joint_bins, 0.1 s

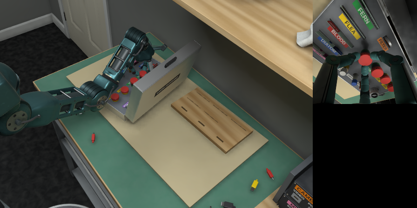R joints 3 52 72 13 -86 163, 674 -8 946, 0 -1 -100, -95 -30 0, 28, tips 0 -21 152, 20 11 152, -20 11 152. Torso joints 607. Base. Camera -150 -642 1900, 55 37 -75, 58 -82 1

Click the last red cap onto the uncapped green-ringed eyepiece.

128 128 128 128 129 128 20 128 132 126 124 125 124 132 126 124 128 128 128 128
